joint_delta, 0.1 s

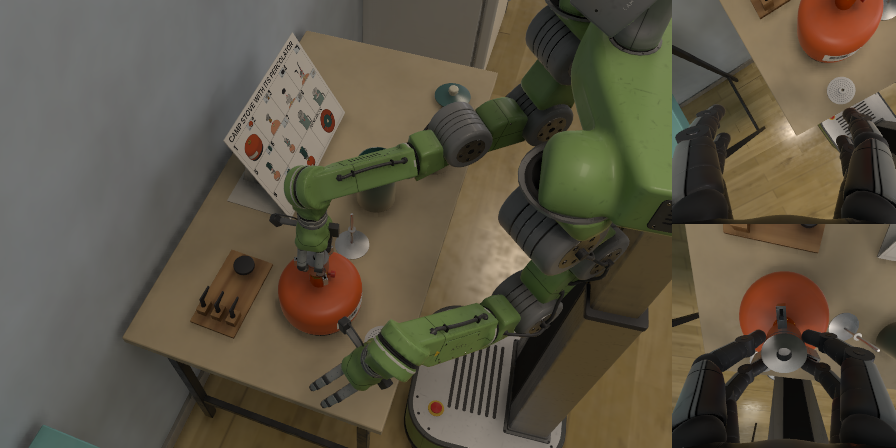R joints -36 5 74 14 38 -115 159, 483 92 218, 0 0 -100, 7 -100 0, 39, tips 20 -27 146, 18 28 146, -18 27 146, -18 -28 146. L joints 45 -40 54 106 77 -143 73, 342 338 253, 33 -14 -93, -59 -80 -9, 126, tips 18 74 147, 18 -74 147, -18 -74 147, -18 74 147. Torso joints 761. Base. Camera 228 751 1382, 17 -54 -83, -97 -26 -3

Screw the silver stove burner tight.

R500499501501500499497505t500497500i500502500m500502500r500498500
